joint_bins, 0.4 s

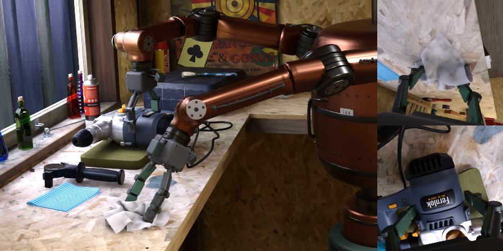R joints 92 68 -87 67 -75 85 -105, 657 -364 92, 0 0 -100, 84 54 0, 132. L joints 98 22 -116 29 -66 43 -152, 902 82 23, 58 0 -82, 0 100 0, 94. Torso joints 369. Camera 1493 1329 587, -49 -83 -25, -86 52 -3

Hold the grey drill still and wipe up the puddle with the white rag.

128 127 129 129 129 128 128 207 129 129 129 130 128 128 128 141 128
